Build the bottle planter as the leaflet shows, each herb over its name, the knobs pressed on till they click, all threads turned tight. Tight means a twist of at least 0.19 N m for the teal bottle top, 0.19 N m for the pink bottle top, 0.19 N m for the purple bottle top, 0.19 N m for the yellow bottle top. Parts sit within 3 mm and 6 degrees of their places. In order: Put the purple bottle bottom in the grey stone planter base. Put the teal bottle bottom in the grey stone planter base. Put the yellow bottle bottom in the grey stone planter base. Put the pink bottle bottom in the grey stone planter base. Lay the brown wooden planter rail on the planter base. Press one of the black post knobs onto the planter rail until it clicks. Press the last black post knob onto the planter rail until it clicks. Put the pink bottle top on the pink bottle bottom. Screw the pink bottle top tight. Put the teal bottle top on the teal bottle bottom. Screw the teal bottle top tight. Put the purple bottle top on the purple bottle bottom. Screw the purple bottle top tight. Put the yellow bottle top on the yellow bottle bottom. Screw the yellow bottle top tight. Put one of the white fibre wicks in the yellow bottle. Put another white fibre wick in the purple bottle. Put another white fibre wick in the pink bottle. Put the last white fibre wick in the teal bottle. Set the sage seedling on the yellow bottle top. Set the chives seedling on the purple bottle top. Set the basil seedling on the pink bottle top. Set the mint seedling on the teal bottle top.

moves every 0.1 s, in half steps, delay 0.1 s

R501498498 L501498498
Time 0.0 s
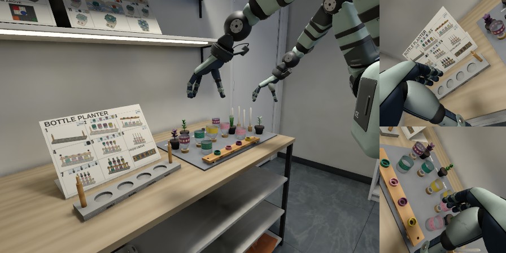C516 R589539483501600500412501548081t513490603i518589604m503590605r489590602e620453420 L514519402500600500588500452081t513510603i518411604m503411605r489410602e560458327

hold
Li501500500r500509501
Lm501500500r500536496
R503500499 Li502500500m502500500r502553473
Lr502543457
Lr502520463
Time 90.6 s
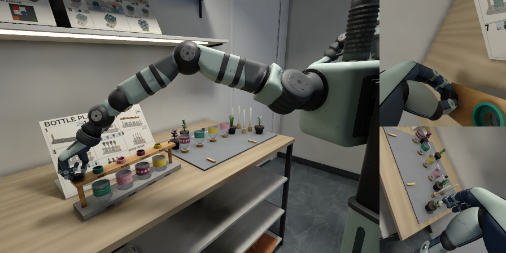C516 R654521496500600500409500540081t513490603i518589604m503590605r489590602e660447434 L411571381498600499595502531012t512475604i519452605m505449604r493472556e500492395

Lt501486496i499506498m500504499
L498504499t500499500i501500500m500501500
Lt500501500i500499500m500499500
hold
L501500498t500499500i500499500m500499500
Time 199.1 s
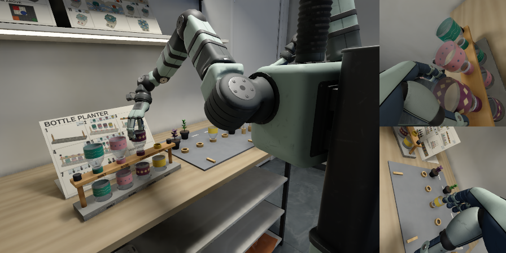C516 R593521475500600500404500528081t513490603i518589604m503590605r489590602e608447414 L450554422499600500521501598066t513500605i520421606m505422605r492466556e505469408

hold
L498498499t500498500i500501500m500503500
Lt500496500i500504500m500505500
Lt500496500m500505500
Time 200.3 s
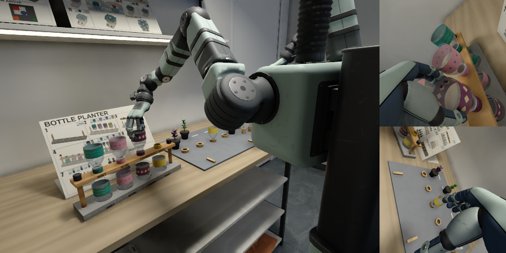C516 R593521475500600500404500528081t513490603i518589604m503590605r489590602e608447414 L449554422499600499541501591053t514495605i520431606m505429605r492466556e507467408

L504498498500606500500t500483499i500505500m500508499
L501498498500604500500t500483498i500507499m500508498r500500497
L498498499500606500500i499508499m500509498
L498498499500606500500m500510498r500500498
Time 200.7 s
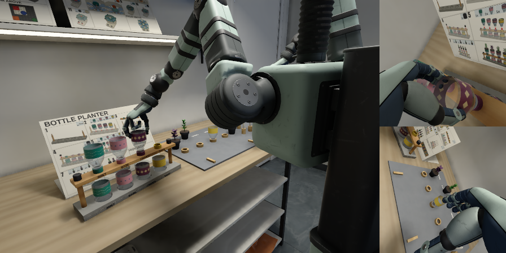C516 R594521475500600500404500528081t513490603i518589604m503590605r489590602e608447414 L450554422500600499594500534049t514492605i520430605m505430605r492466553e517459401

L498498499502604501500m500509498r500500498
L499498497502604501500r500500498
L499498497499606502500e439482434
L499500497499608502500t499484498r500500498e444498462
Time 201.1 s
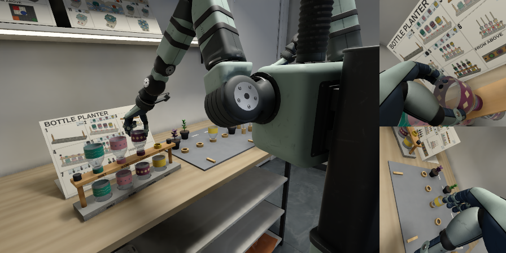C516 R594521475500600500404500528081t513490603i518589604m503590605r489590602e608447414 L450554422500600500591500458049t514492605i519431605m505431605r492466551e511452387

L498498499500602500500e437506469
L498498499500576500500e443510478
L499498497500552500500r500499498e464510492
L501498496499540502500
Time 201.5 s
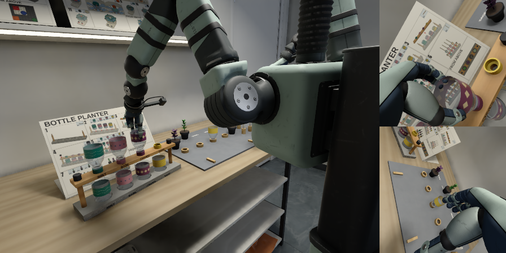C516 R593521475500600500404500528081t513490603i518589604m503590605r489590602e608447414 L450554422499600500547500412049t514492605i519431605m505431605r492466549e499452380

L501498496499536502500
L501498496500534500500
L499498497500538500500t498484498r499499499
L499498497498564499500
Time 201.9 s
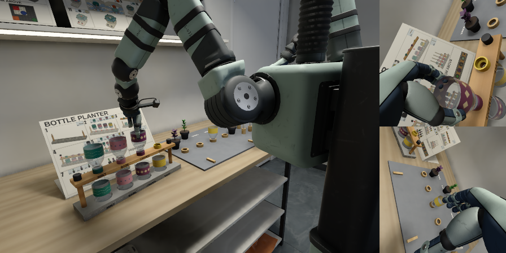C516 R593521475500600500404500528081t513490603i518589604m503590605r489590602e608447414 L450554422499600500522500402049t514492605i519430605m505431605r492465547e493454377

L501498496497592501500
L501498496497602501500
L501498496498606499500
L501500496498608499500
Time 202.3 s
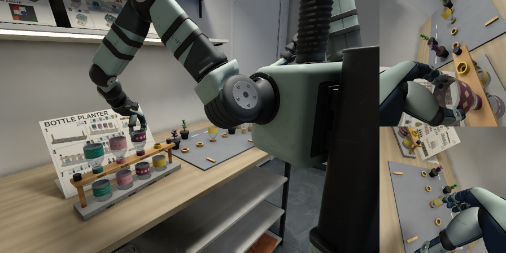C516 R593521475500600500404500528081t513490603i518589604m503590605r489590602e608447414 L450554422499600500457499410049t513492604i519430605m505430605r491464547e481460375

L501500496497598501500
L501498496499560502500
L501498496499522502500
hold
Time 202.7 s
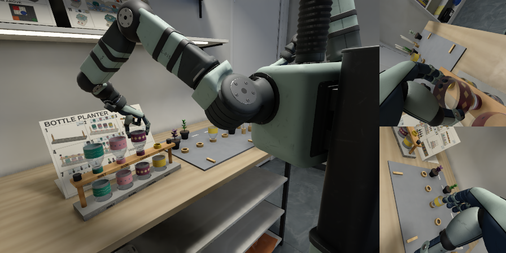C516 R593522475500600500404500528081t513490603i518589604m503590605r489590602e608447414 L450554422499600501415500448049t512491604i519430605m505430605r491464547e471470378

hold
L501498498500500500500
Lt501486499i500509500r500499500
hold
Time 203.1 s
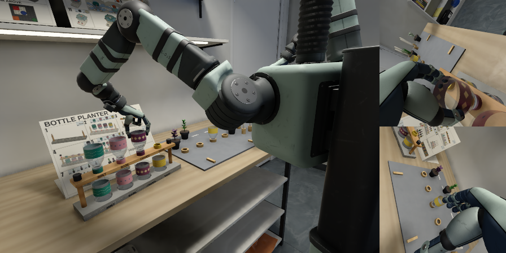C516 R593521475500600500404500528081t513490603i518589604m503590605r489590602e608447414 L450554422499600501414500449049t512491604i519430605m505430605r491464547e471471378

hold
Lt500487499i499508500
L501498496497498501500t500494500i500503500m500504500
Lt500500499i500499500m500499500
L501500496497498501500t500501500
hold
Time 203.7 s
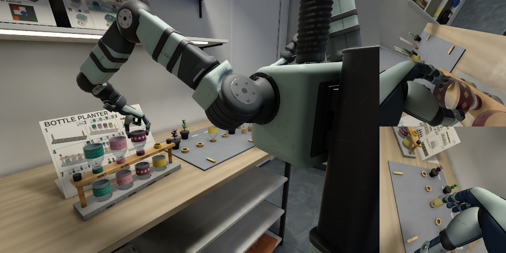C516 R593521475500600500404500528081t513490603i518589604m503590605r489590602e608447414 L450554422499600501414500448051t512492604i520428606m505428605r491464547e471471378

L501498498499492502500t500501500i500499500m500500499
L501498498500454500500t500502500i500499500m500499500
L503498499500414500500t500506500i500495500m500495500r500501501
L504498498500396500500t500507500i500494500m500493500r500502505
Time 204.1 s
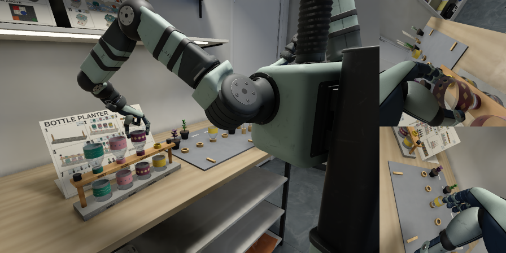C516 R593521475500600500404500528081t513490603i518589604m503590605r489590602e608447414 L450554422499600500423499436054t512493604i520427606m505427605r491464547e473468377

L504496498502390501500m500495500r501502505
L503498499502390501500t501502500i500499500m500499500r501502505
L500498500502390501500r500501504
L500498500502390501500r500500503
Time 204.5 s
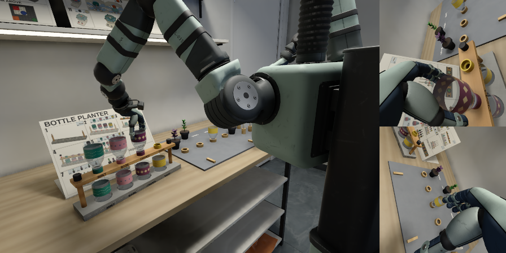C516 R593521474500600500404500528081t513490603i518589604m503590605r489590602e608447414 L450554422500600499493499400066t512500604i520421606m505421605r492466552e486457375

L502496501502390501500r500500502
L503496502502396501500
L504498501502398501500r500500501
L503500499503400499500e591520569
